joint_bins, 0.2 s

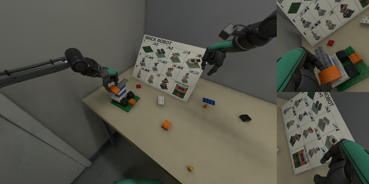R joints 99 79 -79 115 78 -71 32, 492 -306 243, 0 0 -100, 99 10 0, 16, tips 15 25 124, 15 69 126, 6 44 75, -10 40 66, -21 39 60. L joints 89 53 -87 109 70 -54 25, 522 111 126, 1 -1 -100, -82 58 -1, 15, tips 15 -25 124, 15 -66 125, 7 -45 63, -10 -43 56, -22 -42 51. Torso joints 280. Base. Head -2 40. Camera 123 -3 487, 71 -3 -70, -4 -100 0

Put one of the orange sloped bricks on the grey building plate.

125 131 129 139 133 133 121 74 128 124 128 128 132 128 128 128 128 128 128 128 128 128 128 128 128 128 128 128 128 128 36 127 142 131 126 115 131 128 128 128 128 128 128 128 128 128 128 128 128 128 128 128
